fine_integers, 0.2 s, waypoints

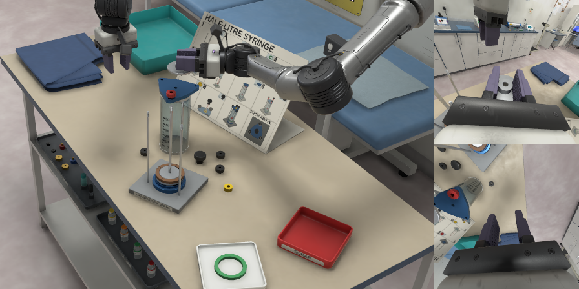R 614 -237 323, 0 0 -100, 99 -15 0, 33. L 455 -172 317, 73 -68 -5, -68 -73 0, 27. Base. Camera 1433 1037 1191, -55 -59 -59, -76 65 6
61406,-23750,32335,-23859,-20432,0,3314,45489,-17187,31736,18401,-7255,17445,2697,0,0,0

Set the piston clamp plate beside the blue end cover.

61390,-23680,32306,-23858,-20431,-5,3314,42178,-20239,26123,18226,-7463,17280,1439,13,40,-1
